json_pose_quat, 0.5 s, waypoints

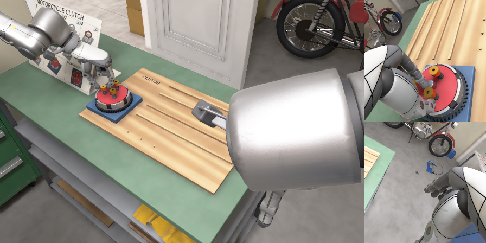R 535 -317 304, 0 0 -100, 100 0 0, 104, tips 9 -10 133, 25 112 135, 7 113 135, -11 113 131. L 557 344 93, -1 1 -100, -84 55 2, 10, tips 16 -33 133, 16 -72 136, 7 -47 70, -11 -46 63. Camera 283 -392 659, 45 55 -71, 76 -65 -2
{"right": {"position": [0.535, -0.317, 0.304], "rotation": [0.001, -0.707, -0.707, -0.001], "gripper": 0.104, "thumb": [0.009, -0.010, 0.133], "index": [0.025, 0.112, 0.135], "middle": [0.007, 0.113, 0.135], "ring": [-0.011, 0.113, 0.131]}, "left": {"position": [0.557, 0.344, 0.093], "rotation": [0.003, 0.477, -0.879, -0.008], "gripper": 0.010, "thumb": [0.016, -0.033, 0.133], "index": [0.016, -0.072, 0.136], "middle": [0.007, -0.047, 0.070], "ring": [-0.011, -0.046, 0.063]}}

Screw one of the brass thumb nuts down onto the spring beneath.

{"left": {"position": [0.557, 0.343, 0.092], "rotation": [0.001, 0.806, -0.593, -0.002], "gripper": 0.012, "thumb": [0.016, -0.031, 0.134], "index": [0.016, -0.071, 0.135], "middle": [0.007, -0.047, 0.078], "ring": [-0.011, -0.044, 0.070]}}
